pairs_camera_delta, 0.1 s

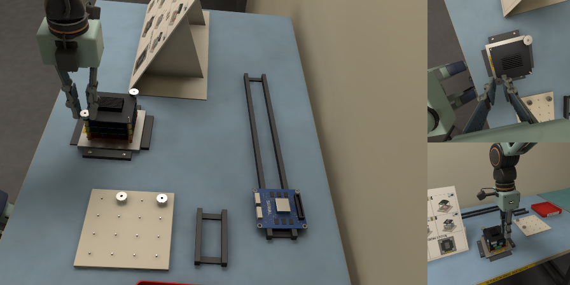R -256 -68 815, -9 67 73, 100 4 9, 18. Base. Camera 675, 9 -68 -73

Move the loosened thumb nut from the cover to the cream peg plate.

position x=+0 y=-1 z=-1 rotation rx=+1.9 ry=-16.9 rz=-18.7 grip=-9 | base forward=+0 left=+0 turn_left=+0.0
